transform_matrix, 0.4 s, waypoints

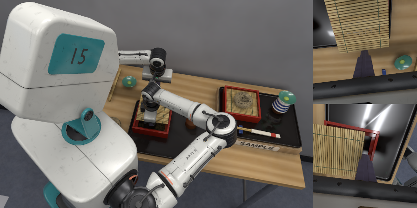R 387 31 901, 8 4 -100, -81 -58 -9, 0. L 526 131 918, 8 6 -99, -58 81 0, 0. Base. Camera -45 -346 1866, 44 37 -82, 68 -73 4
right matrix: 0.578 -0.812 0.081 0.387 -0.816 -0.576 0.044 0.031 0.011 -0.092 -0.996 0.901; gripper: 0.000
left matrix: -0.810 -0.581 0.085 0.526 -0.578 0.814 0.057 0.131 -0.102 -0.002 -0.995 0.918; gripper: 0.000
base: 0.000 0.000 0.000

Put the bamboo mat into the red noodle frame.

right matrix: 0.536 -0.840 0.081 0.387 -0.844 -0.533 0.056 0.033 -0.003 -0.099 -0.995 0.894
left matrix: -0.839 -0.537 0.080 0.527 -0.535 0.843 0.048 0.124 -0.093 -0.002 -0.996 0.910
